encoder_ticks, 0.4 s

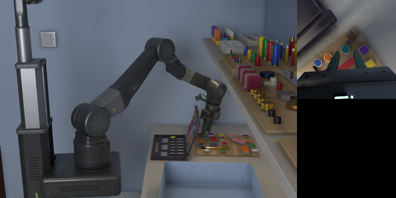R joints -35 63 52 14 69 -109, 597 365 54, -17 14 -97, 66 75 -1, 37. Torso joints 425. Base. Camera 182 -1568 731, 7 97 -25, 100 -7 -2
1644,2766,2637,2202,2832,813,37,425,0,0,2048

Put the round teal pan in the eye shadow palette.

1637,2781,2656,2206,2798,812,37,425,0,0,2048
